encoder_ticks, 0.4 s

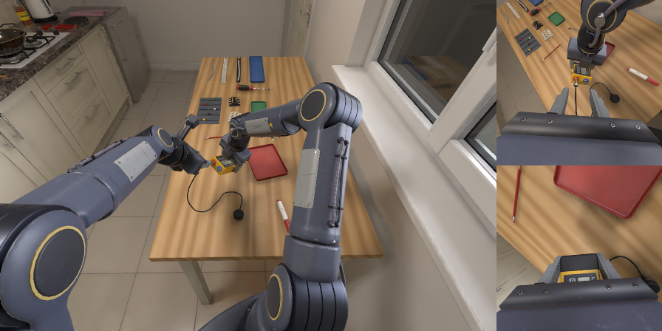R joints 37 40 21 86 145 -36 82, 565 -395 95, 33 6 -94, -94 -10 -33, 65. L joints -53 55 -19 74 31 31 114, 510 -259 247, 29 -59 -76, -96 -17 -23, 40. Torso joints 536. Camera 35 -53 750, 53 -43 -73, -63 -78 0
2466,2504,2282,3023,3693,1639,2982,65,1441,2677,1832,2886,2398,2402,3348,40,536

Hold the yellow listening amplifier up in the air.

2474,2504,2291,3021,3702,1632,2975,55,1412,2790,1788,2768,2355,2417,3371,40,536
